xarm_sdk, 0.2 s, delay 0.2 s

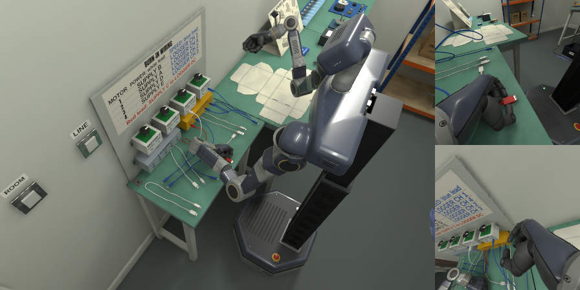R 489 -323 372, 11 87 -48, 93 -26 -26, 6, tips 17 32 106, 18 63 108, 6 43 74, -10 40 66, -21 39 60. L 361 50 -4, -48 2 -88, 4 100 0, 9, tips 18 -29 106, 18 -64 108, 6 -44 74, -10 -40 66, -21 -40 59. Base. Camera 37 769 1216, 28 -52 -81, -86 -51 2
right.set_servo_cartesian([488.7, -323.2, 372.3, -151.9, -57.1, 50.3])
right.set_gripper_position(56)
right.move_thumb(17.0, 31.7, 106.0)
right.move_index(17.8, 62.6, 107.7)
right.move_middle(6.5, 43.4, 73.7)
right.move_ring(-9.8, 39.9, 66.1)
right.move_little(-21.5, 38.7, 60.0)
left.set_servo_cartesian([361.4, 50.1, -3.7, -179.8, -28.5, 177.6])
left.set_gripper_position(84)
left.move_thumb(17.8, -29.5, 105.9)
left.move_index(17.9, -64.1, 107.6)
left.move_middle(6.5, -43.7, 74.3)
left.move_ring(-10.1, -40.0, 66.2)
left.move_little(-21.2, -39.6, 59.2)
base.move(0.0, 0.0, 0.0)

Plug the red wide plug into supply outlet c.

right.set_servo_cartesian([489.0, -323.4, 372.3, -151.9, -57.1, 50.2])
right.set_gripper_position(60)
right.move_thumb(17.1, 31.6, 106.0)
right.move_index(18.1, 63.0, 108.5)
right.move_middle(6.4, 43.7, 73.4)
right.move_ring(-9.9, 39.8, 66.1)
right.move_little(-21.3, 38.6, 60.0)
left.set_servo_cartesian([360.6, 50.5, -6.6, -180.0, -28.6, 177.8])
left.set_gripper_position(25)
left.move_thumb(17.6, -32.6, 105.8)
left.move_index(17.9, -59.3, 107.6)
left.move_middle(6.5, -43.8, 74.4)
left.move_ring(-10.2, -40.2, 65.6)
left.move_little(-20.9, -39.6, 59.2)
base.move(0.0, -0.1, 0.0)
